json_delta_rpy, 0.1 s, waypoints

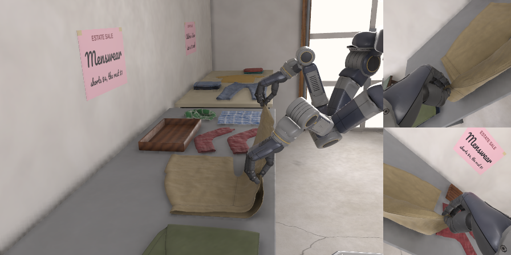R 462 -106 1020, 17 -1 -98, 98 -5 17, 0, tips 13 49 121, 21 57 126, 2 58 125, -12 51 122, -28 53 109. L 485 305 890, 0 0 -100, -100 5 0, 0, tips 14 -49 120, 19 -61 125, 3 -56 124, -12 -54 122, -28 -56 109. Base. Camera 501 1280 1357, 18 -94 -30, -98 -17 -5

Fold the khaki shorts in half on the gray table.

{"right": {"position": {"x": 2.3, "y": -0.2, "z": -0.9}, "rotation": {"roll": 0.1, "pitch": 0.6, "yaw": 0.0}, "thumb": {"thumb_x": 8.2, "thumb_y": 31.0, "thumb_z": -21.2}, "index": {"index_x": -1.2, "index_y": -24.1, "index_z": -11.8}, "middle": {"middle_x": 3.2, "middle_y": -11.7, "middle_z": -5.8}, "ring": {"ring_x": 0.0, "ring_y": 0.7, "ring_z": -0.1}, "little": {"little_x": 0.1, "little_y": 0.4, "little_z": 0.0}}, "left": {"position": {"x": 2.1, "y": -0.1, "z": -1.0}, "rotation": {"roll": 0.1, "pitch": 0.0, "yaw": 0.5}, "thumb": {"thumb_x": 6.0, "thumb_y": -28.2, "thumb_z": -18.5}, "index": {"index_x": 1.0, "index_y": 26.4, "index_z": -12.0}, "middle": {"middle_x": 1.3, "middle_y": 9.8, "middle_z": -4.7}, "ring": {"ring_x": 0.0, "ring_y": -0.4, "ring_z": 0.0}, "little": {"little_x": 0.1, "little_y": -0.4, "little_z": 0.0}}, "base": {"forward": 88.4, "left": 0.0, "turn_left": 0.1}}
